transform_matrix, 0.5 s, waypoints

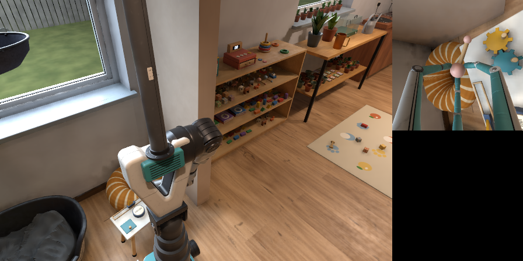R 628 -171 346, 46 -36 -81, -58 57 -58, 34, tips 0 -23 199, 21 13 199, -20 12 200. Base. Camera -498 201 1726, 65 -43 -63, -55 -84 0
matrix: -0.673 -0.580 0.459 0.628 -0.737 0.575 -0.355 -0.171 -0.058 -0.577 -0.815 0.346; gripper: 0.034; thumb: 0.000 -0.023 0.199; index: 0.021 0.013 0.199; middle: -0.020 0.012 0.200
base: 0.000 0.000 0.000

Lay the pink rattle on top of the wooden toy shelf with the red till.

matrix: -0.675 -0.586 0.449 0.623 -0.737 0.574 -0.357 -0.171 -0.048 -0.572 -0.819 0.446; gripper: 0.019; thumb: 0.000 -0.011 0.196; index: 0.002 0.001 0.193; middle: -0.002 0.001 0.193
